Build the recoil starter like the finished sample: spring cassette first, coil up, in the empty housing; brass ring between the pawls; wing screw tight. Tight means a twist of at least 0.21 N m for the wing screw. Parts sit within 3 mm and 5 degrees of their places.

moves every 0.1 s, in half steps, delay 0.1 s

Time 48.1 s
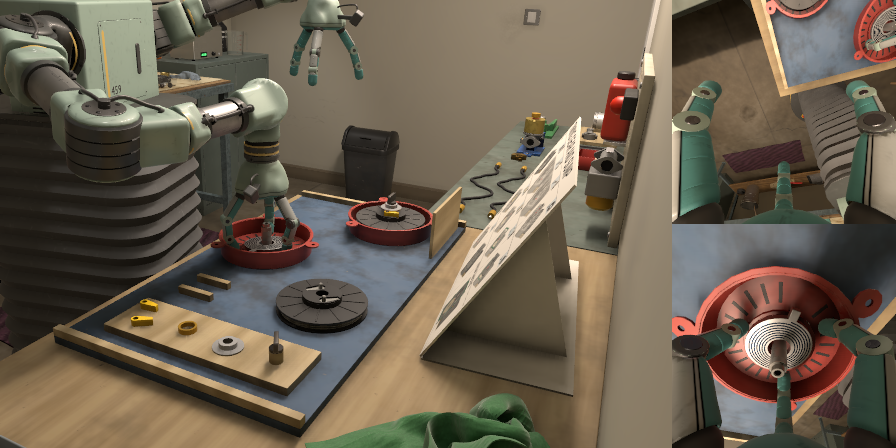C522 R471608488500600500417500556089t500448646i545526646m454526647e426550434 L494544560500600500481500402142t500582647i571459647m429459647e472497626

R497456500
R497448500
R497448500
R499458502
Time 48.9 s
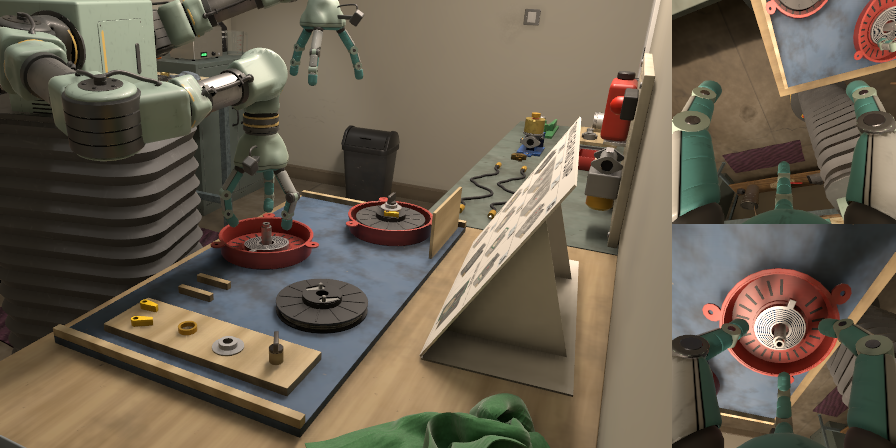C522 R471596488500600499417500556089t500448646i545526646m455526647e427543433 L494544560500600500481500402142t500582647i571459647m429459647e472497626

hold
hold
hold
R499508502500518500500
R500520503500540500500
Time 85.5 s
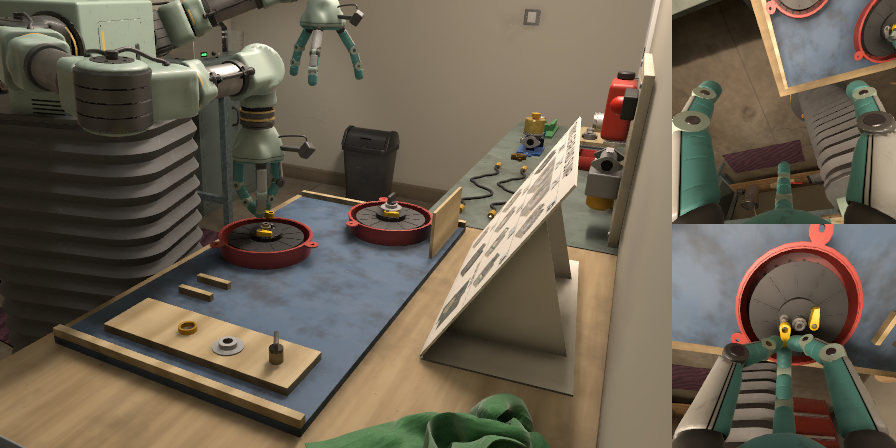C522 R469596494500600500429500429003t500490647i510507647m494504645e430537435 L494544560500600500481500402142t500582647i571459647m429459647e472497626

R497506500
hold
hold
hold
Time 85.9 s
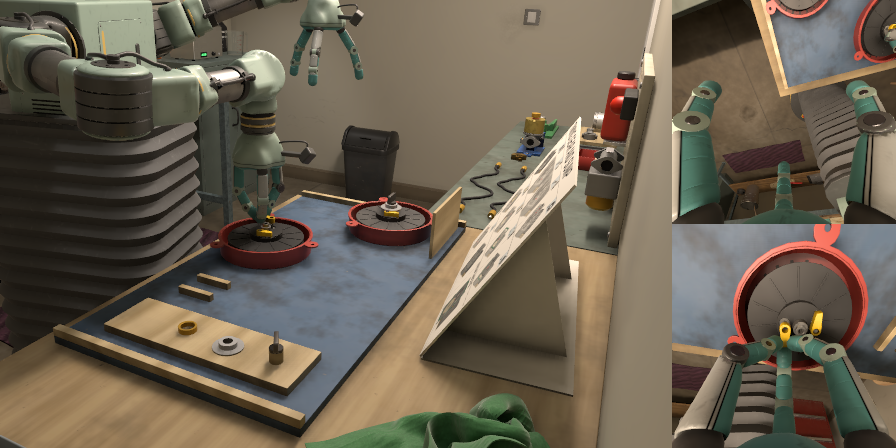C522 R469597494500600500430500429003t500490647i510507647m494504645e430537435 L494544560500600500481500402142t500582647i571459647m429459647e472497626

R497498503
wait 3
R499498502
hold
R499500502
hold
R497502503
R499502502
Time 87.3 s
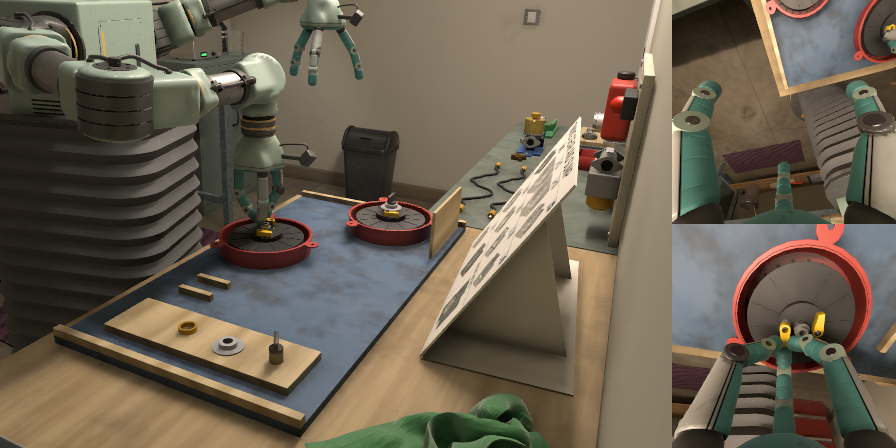C522 R469599494500600500430500429003t500490647i509507647m494503645e430538436 L494544560500600500481500402142t500582647i571459647m429459647e472497626

hold
hold
hold
hold
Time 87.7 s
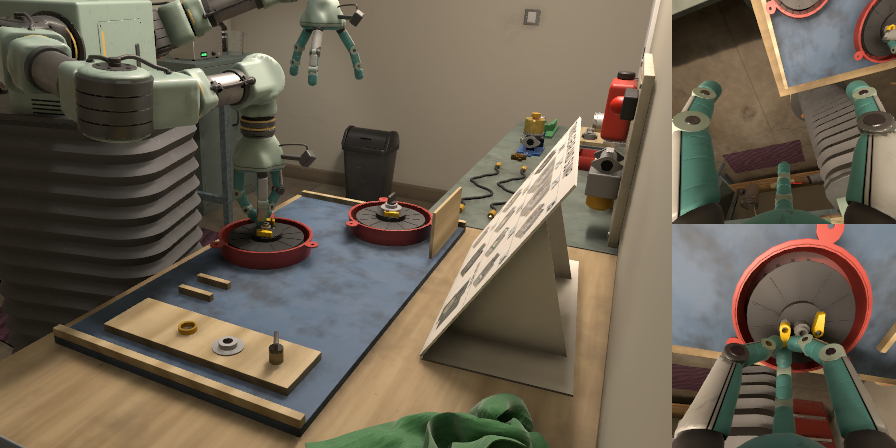C522 R469599494500600500430500429003t500490647i509507647m494503645e430538435 L494544560500600500481500402142t500582647i571459647m429459647e472497626

hold
R499500502i497494498m502499499
Rt500504498i497496498m501499499
Rt500501500i499499500m501500500
Rt500499500i501500500m499500500
Rt500498500i502501500m498501500
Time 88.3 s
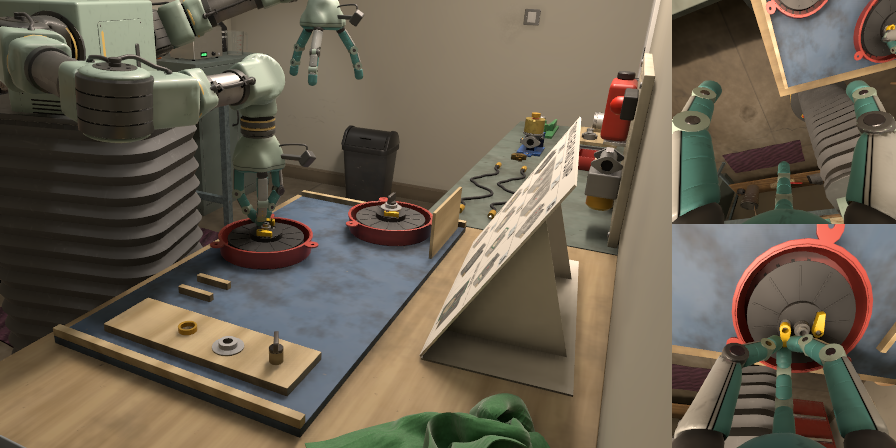C522 R469599494500600500430500429004t500489647i509507647m494504646e430538436 L494544560500600500481500402142t500582647i571459647m429459647e472497626

Rt500497500i504502500m497502500
Rt500497499m497502500
Ri505502501
hold
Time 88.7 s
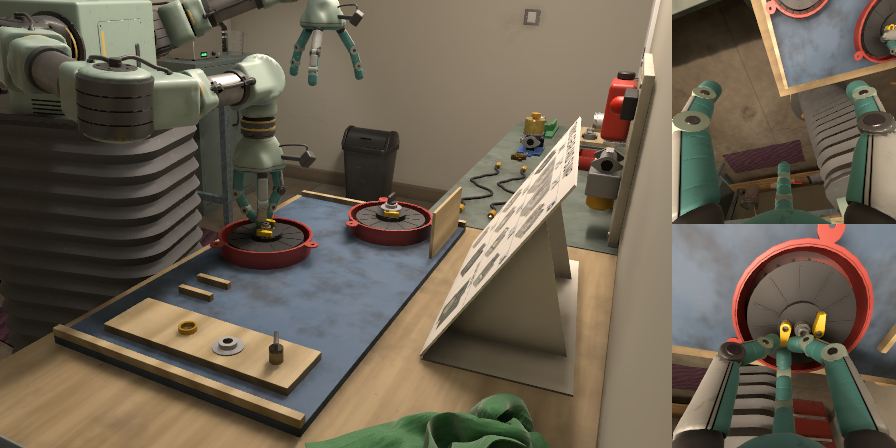C522 R469599495500600500430500429008t500486647i509508646m491505646e430538436 L494544560500600500481500402142t500582647i571459647m429459647e472497626

Ri506502502
R498492499i506502502
R498484499i507503502
R498478499i507502502
R499478502i506502502
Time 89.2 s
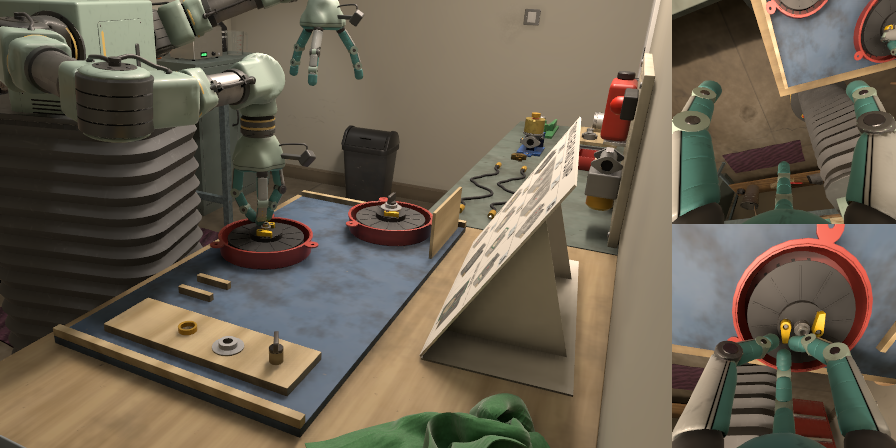C522 R469598494500600500430500429012t500485646i512509646m490506646e430538435 L494544560500600500481500402142t500582647i571459647m429459647e472497626

R499480502
R497484503i498499500m499501500
Ri496497499m498501500
Rt500501500i496497499m498501501
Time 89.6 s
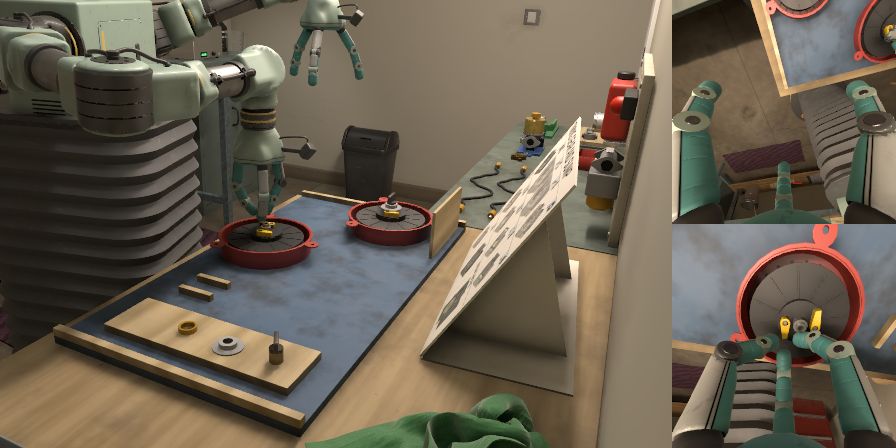C522 R469595494500600500430500429015t500485646i517511648m490506646e430536435 L494544560500600500481500402142t500582647i571459647m429459647e472497626

Rm498501501
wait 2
Rt500499500
Rt500490503i508504503m491505503
Rt500468507i527515506m472516507
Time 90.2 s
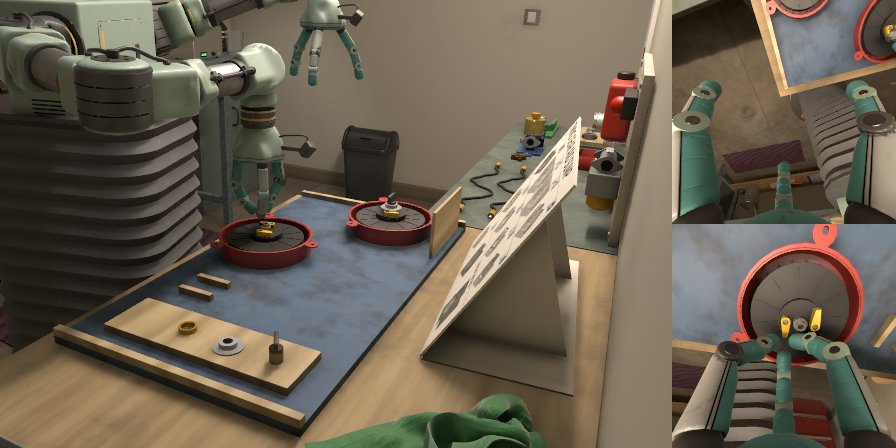C522 R469595494500600500430500429014t500485647i513508647m488507647e430535435 L494544560500600500481500402142t500582647i571459647m429459647e472497626

Rt500448503i546526503m454527503
Rt500448497i548528497m452528497
Rt500465494i534520493m466519493
Rt500482495i517510494
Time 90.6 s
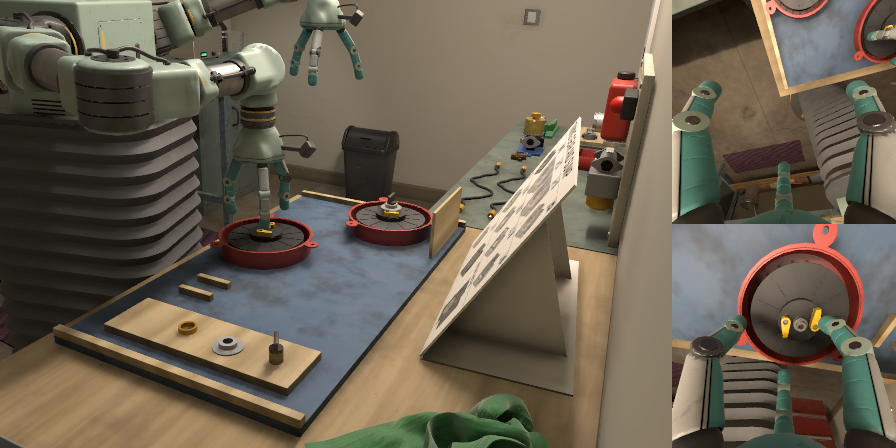C522 R469595494500600500430500429111t500435651i554531652m446531652e430535435 L494544560500600500481500402142t500582647i571459647m429459647e472497626

hold
Rt500497499i502501499
R497496497t500506500i497498500m503498500
R495490482497502500500t500514500i489494500m511494500
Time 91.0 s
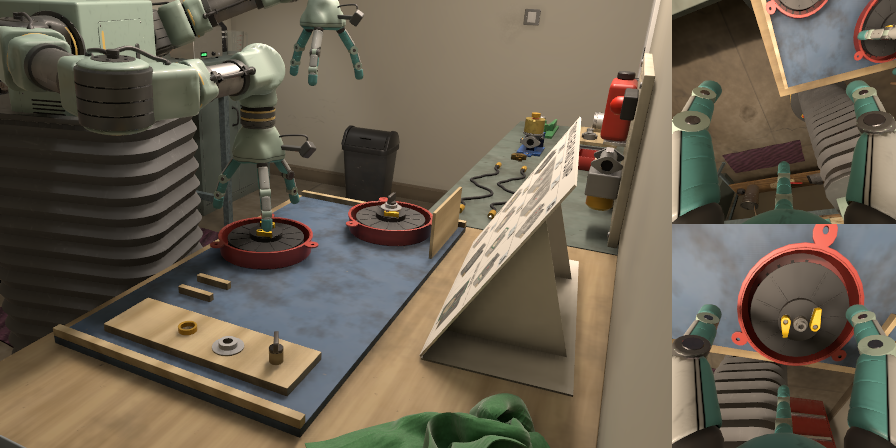C522 R469595494500600500430500429142t500417647i571541647m429540647e430535435 L494544560500600500481500402142t500582647i571459647m429459647e472497626

R490484462498504499500i490494500
R486482437500508500500t500509499i491495499m509495499
R482484420500512500500t500506500i491495500m510495500
R481486409500516500500t500505500i490494500m510494500
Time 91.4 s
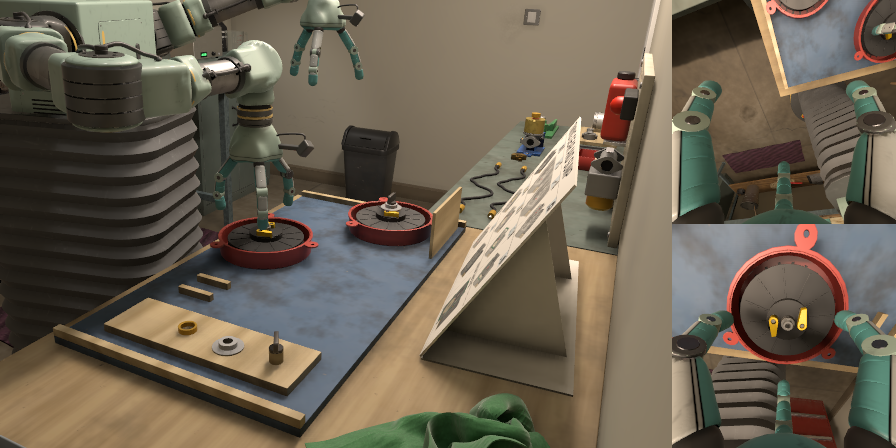C522 R468593489500600500429500430121t500432647i559534647m441534647e427534432 L494544560500600500481500402142t500582647i571459647m429459647e472497626

R481486406500516500500t500505500i490494500m511494500
R481488406500516500500t500506500i490494500m510494500
R481490406500516500500t500507500i490494500m510494500
R480492408499516502500t500508500i490494499m510494498
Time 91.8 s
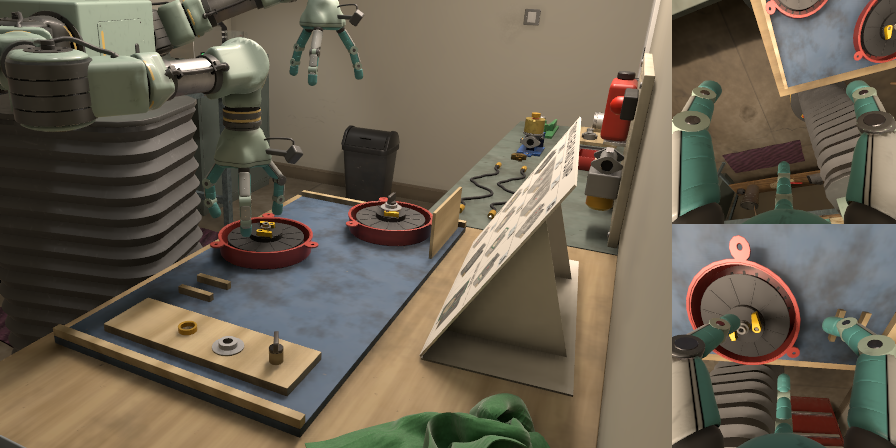C522 R465591473500600500422500437097t500439647i547527647m453527647e415532423 L494544560500600500481500402142t500582647i571459647m429459647e472497626

R480494408499518502500t500509500i490494495m510494494
R480494408499518502500t500509500i490494490m510494490
R481496406498518499500t500509500i489494488m511494489
R481496406498516499500t500512494i490495491m510495492
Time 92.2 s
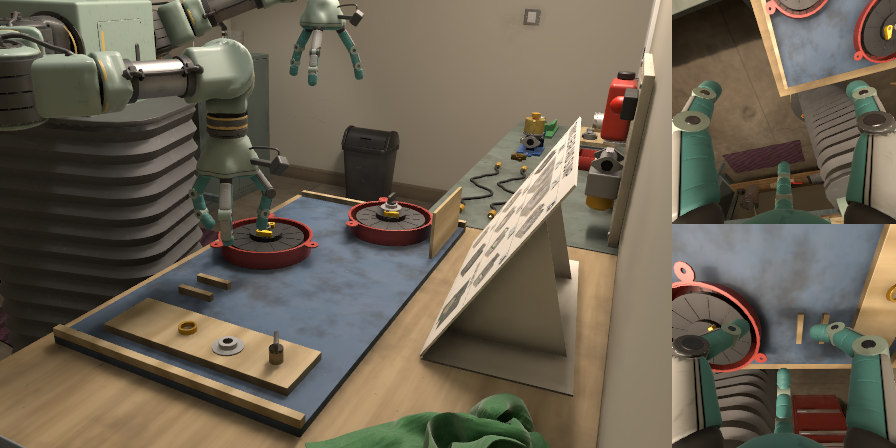C522 R462590456499600500416500445069t500450647i534519642m467519641e403531418 L494544560500600500481500402142t500582647i571459647m429459647e472497626

R481498406498516499500t500512490i491495495m508495495
R481498409500516500500t500512487i498499498m502499498
R481500409500516500500t500511491i497498499m503498499
R481504409500516500500t500509496i498499500m502499500
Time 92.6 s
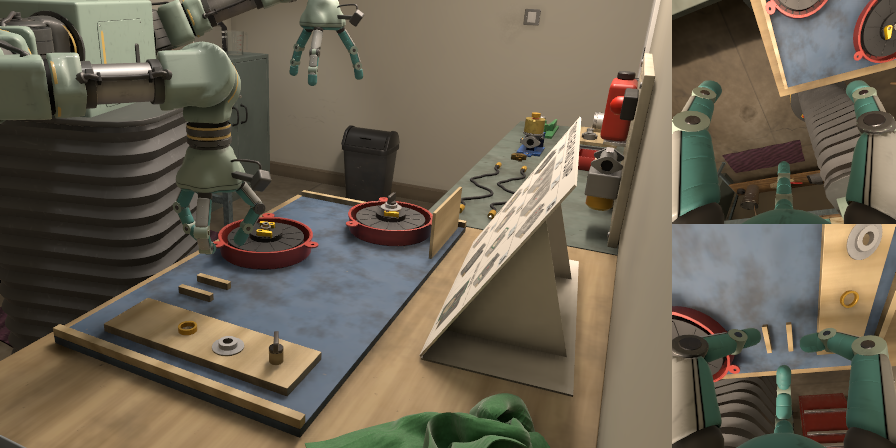C522 R459591440500600500411500454044t500465637i523514633m477513632e393531414 L494544560500600500481500402142t500582647i571459647m429459647e472497626

R481508409497516500500i500499500m500500501
R481512412497516500500t500495503i497498499m503498499
R483516419498514499500t500494502i499500500m501500500
R488520441498512499500t500501499
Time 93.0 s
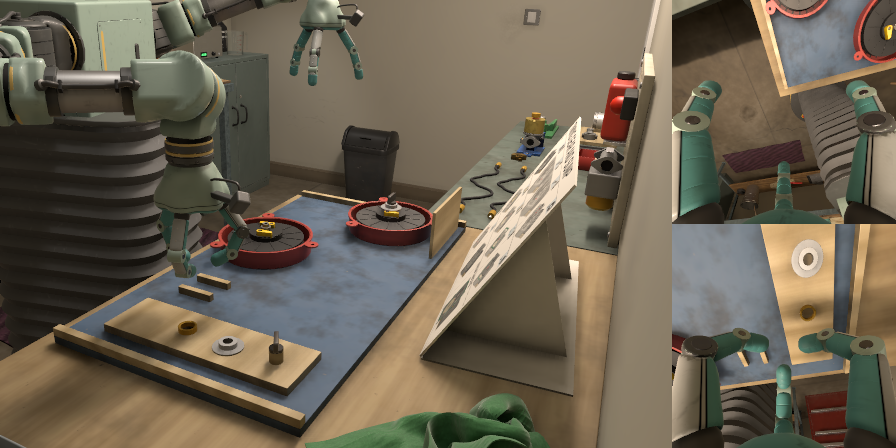C522 R456592422500600500407500464037t500470635i522512632m479512632e385531412 L494544560500600500481500402142t500582647i571459647m429459647e472497626

R492522464t500500498i499499500m501499500
R495514485t500501498i498498499m502498499
Rt500504499i501500500m499500500
R497498503500500500500i499499499m501499499
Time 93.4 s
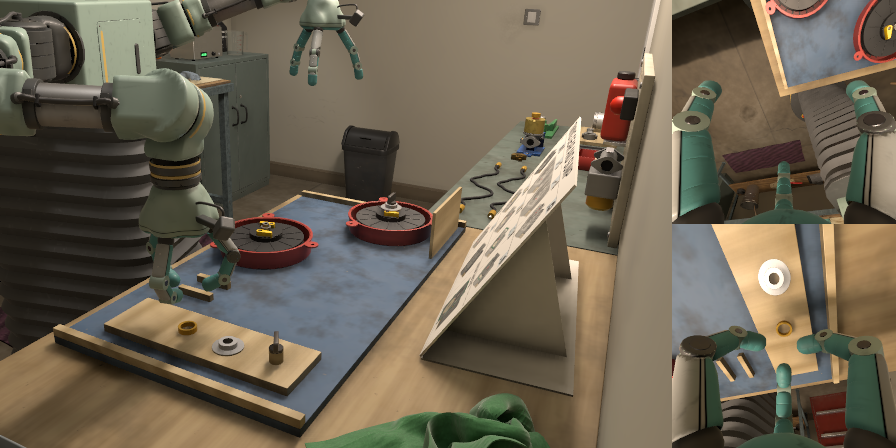C522 R455596415500600500405500468035t500470633i520511632m480511632e384532412 L494544560500600500481500402142t500582647i571459647m429459647e472497626

Rt500504499i498499499m502499499
Rt500502500i501501501m499501501
hold
hold
hold
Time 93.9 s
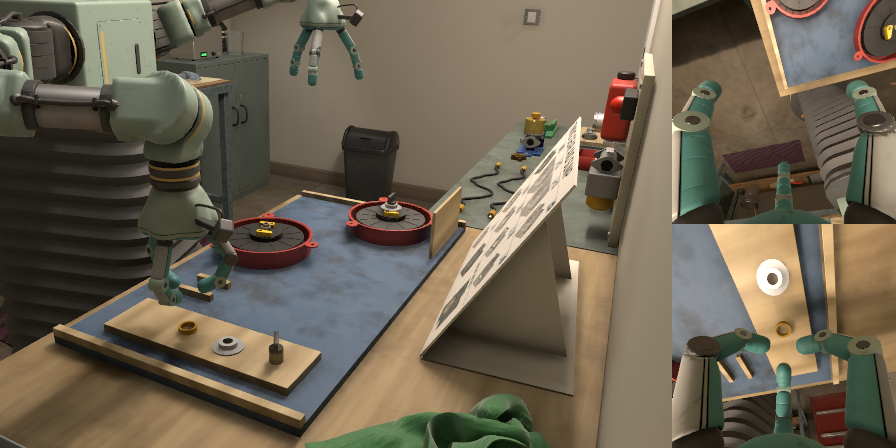C522 R454596415500600500405500468034t500475632i521512633m479512633e384533412 L494544560500600500481500402142t500582647i571459647m429459647e472497626

R499496504
hold
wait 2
R500510503
R500524503
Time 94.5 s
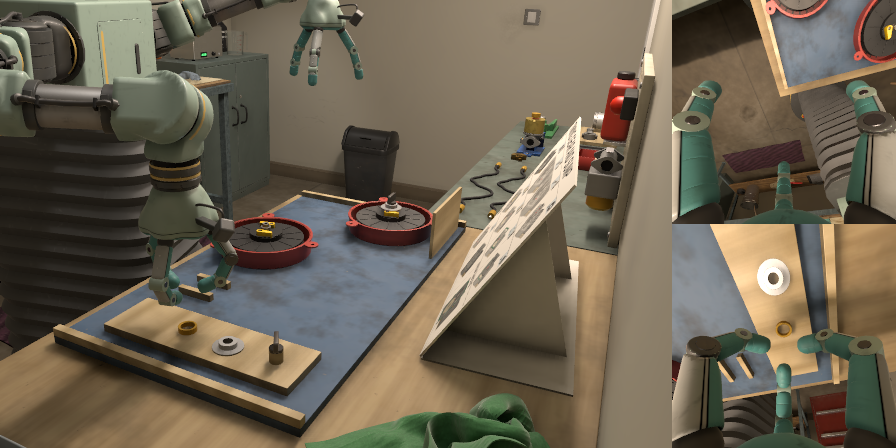C522 R455597415500600500405500468034t500475632i522512633m479512633e384533412 L494544560500600500481500402142t500582647i571459647m429459647e472497626

R499546504
R497554503
R497552503
R499538502
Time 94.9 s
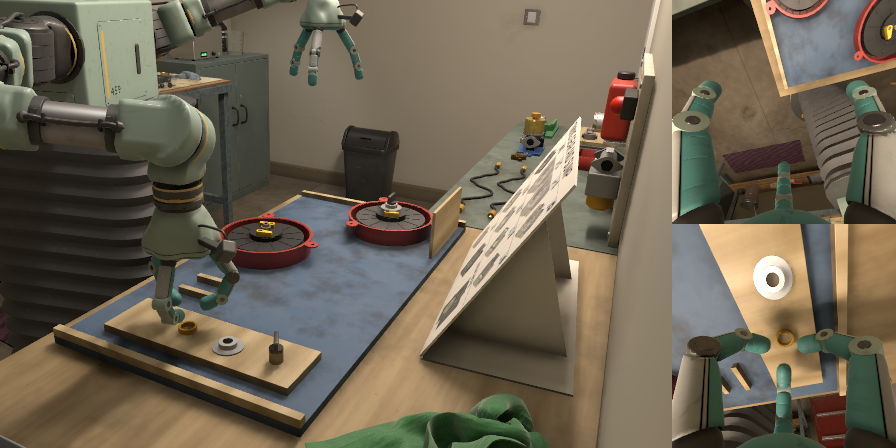C522 R455604415500600500405500468034t500475632i522512633m479512633e384535412 L494544560500600500481500402142t500582647i571459647m429459647e472497626

R499522502
R499512502
hold
hold
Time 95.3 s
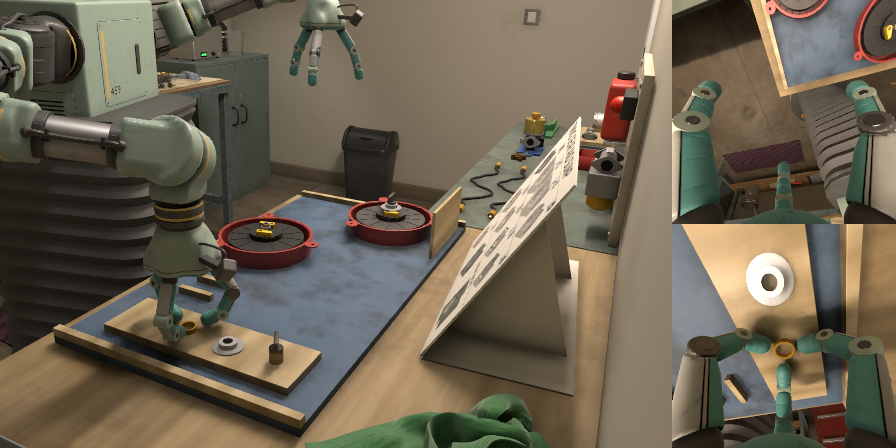C522 R455609415500600500405500468034t500475632i522512633m479512633e385537412 L494544560500600500481500402142t500582647i571459647m429459647e472497626

hold
Rt500504500i496498500m504498500
Rt500505500
Ri496497500m505497500
Rt500503500i496497500m505497500
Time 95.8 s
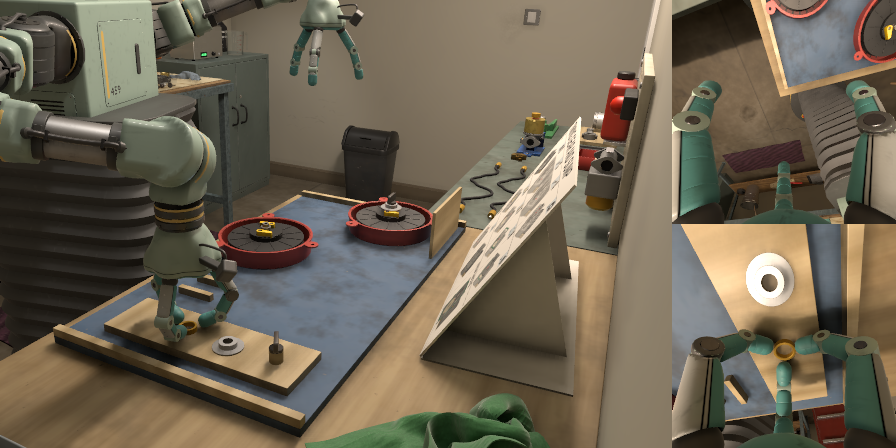C522 R455609415500600500405500468026t500479632i518511633m482511633e385537412 L494544560500600500481500402142t500582647i571459647m429459647e472497626

Rt500503500i496497500m505497500
Rt500503500i496498500
Rt500499500i499500500m501500500
R497498503t500502498i494497496m505497496
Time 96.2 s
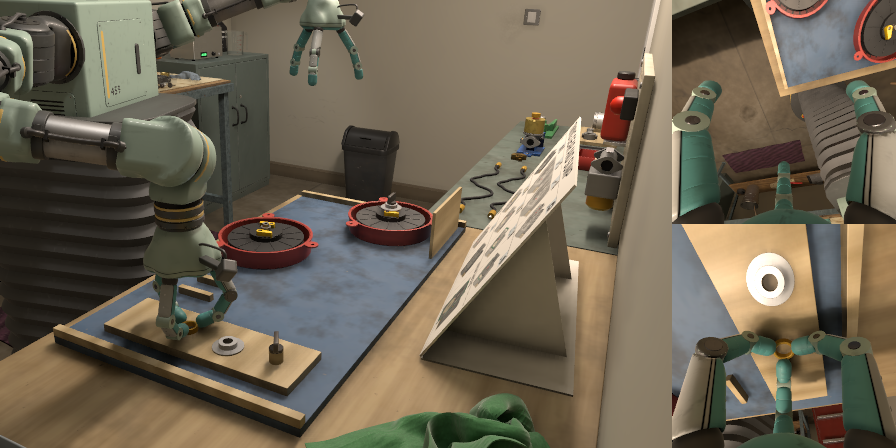C522 R455609415500600500405500468020t500481633i516509634m485508634e385537412 L494544560500600500481500402142t500582647i571459647m429459647e472497626

hold
Rt500504498m506497497
Ri494497497m506497497
Rt500505498m507496497
Ri493496496m508496496
Rt500506497i492495495m508495495
Ri491495494m509495494
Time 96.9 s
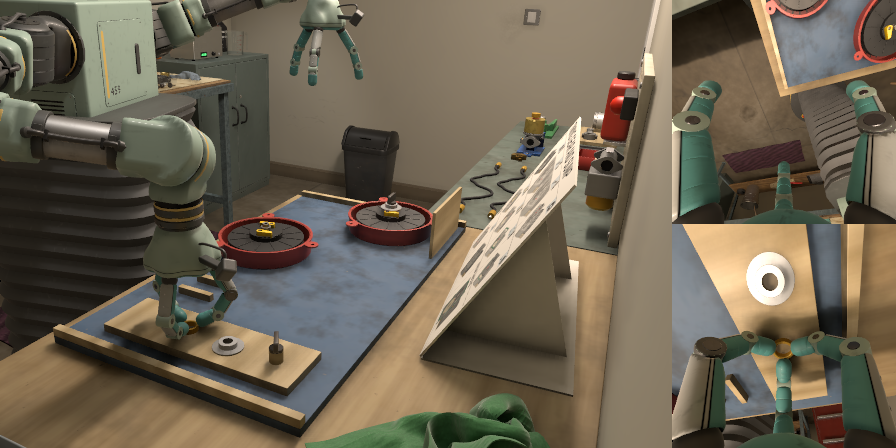C522 R455609415500600500405500468019t500481633i515508633m486508633e385537412 L494544560500600500481500402142t500582647i571459647m429459647e472497626

R499494502t500507496
R499488502i490494493m510494493
R499478504t500508496i489494493m511494493
R501466511t500509495i488493492m512493492
R505450536t500509494m512493491
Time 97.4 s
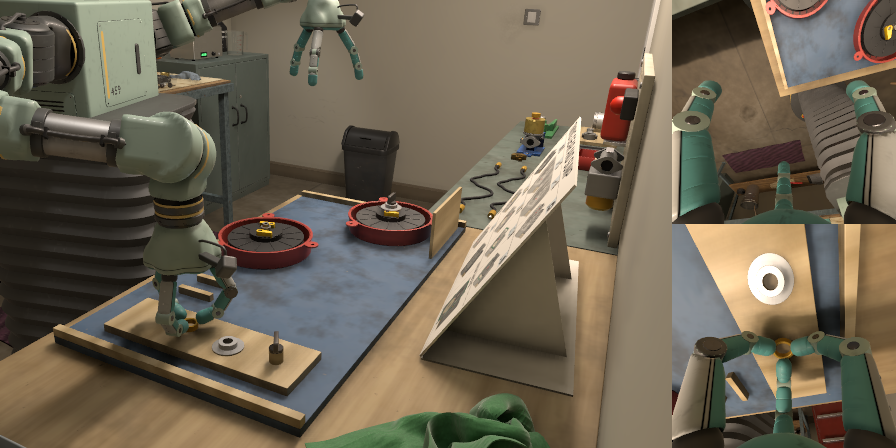C522 R455607416500600500405500468019t500481633i515508633m486508633e385536412 L494544560500600500481500402142t500582647i571459647m429459647e472497626

R514440566500502500500t500510494i487492491m513492491
R524438606500506500500m513492490
R532446637500508500500
R536460656500510500500t500509494i488493491m513493491e584488523
